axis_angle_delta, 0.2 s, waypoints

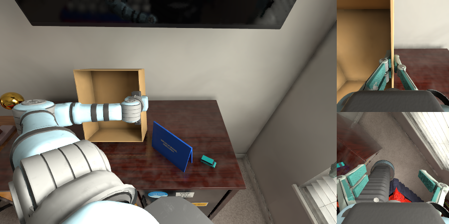R 553 -212 266, 0 0 -100, 0 -100 0, 120. L 388 537 243, 61 62 -49, 71 -70 -1, 4. Camera 79 57 711, 50 49 -71, 70 -71 0

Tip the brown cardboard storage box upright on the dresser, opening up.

right position: 0.0 0.0 0.0
left position: 1.4 1.5 -1.3; rotation: -0.72 0.69 0.06 17.4; gripper: 0.0
